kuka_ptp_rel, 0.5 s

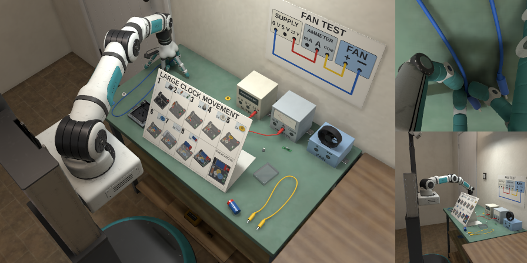R joints -32 77 43 0 60 6, 676 382 813, 0 0 -100, 90 44 0, 10, tips 0 -9 130, 102 -33 138, 11 13 132, -8 9 131, -103 -33 138. Torso joints 726. Base. Camera -138 -749 2051, 40 48 -78, 71 -70 -6

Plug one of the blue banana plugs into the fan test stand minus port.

PTP_REL {A1 0.00, A2 -3.58, A3 2.39, A4 0.00, A5 1.19, A6 0.01}
GRIP(6.4)
SET_index({index_x -3.2, index_y 1.0, index_z 2.0})
SET_middle({middle_x -0.6, middle_y -1.3, middle_z 0.1})
SET_little({little_x 1.1, little_y -0.3, little_z 0.5})
